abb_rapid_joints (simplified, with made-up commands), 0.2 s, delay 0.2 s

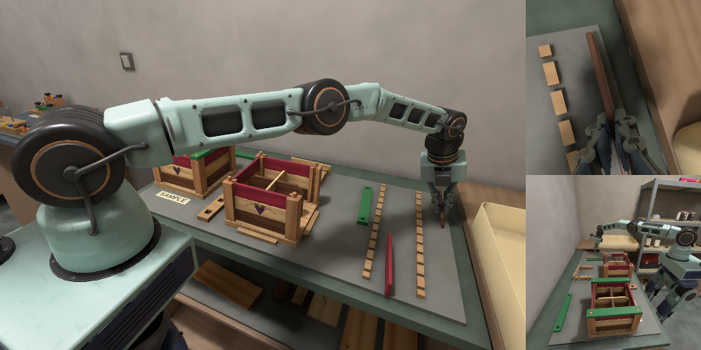R joints 36 82 -16 25 17 52 -43, 647 -525 47, 27 -26 -93, -4 -96 26, 6. Torso joints 417. Base. Camera -140 -348 496, 78 40 -48, 45 -90 -1
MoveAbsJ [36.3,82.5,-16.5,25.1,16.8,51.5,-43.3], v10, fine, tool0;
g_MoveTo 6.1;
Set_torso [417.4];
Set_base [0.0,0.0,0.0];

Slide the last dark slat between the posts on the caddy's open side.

MoveAbsJ [35.1,76.1,-16.0,34.0,16.8,49.4,-44.6], v200, fine, tool0;
g_MoveTo 4.1;
Set_base [-0.1,-0.2,0.0];
